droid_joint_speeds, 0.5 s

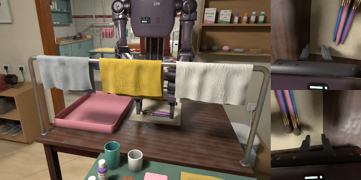R joints 15 -6 -31 69 -3 -80 -55, 490 4 47, 9 0 -100, 100 0 9, 32. L joints 6 2 -6 82 -17 -82 -67, 495 182 47, 9 0 -100, -100 0 -9, 32. Torso joints 890. Base. Camera 1380 200 510, -91 -22 -35, -24 97 0

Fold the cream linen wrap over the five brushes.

[0.10, -0.01, 0.04, -0.18, -0.29, 0.04, 0.24, 0.71, 0.06, -0.01, 0.00, -0.14, 0.00, 0.01, -0.01, 0.71, -0.003, 0.000, 0.000, 0.000]
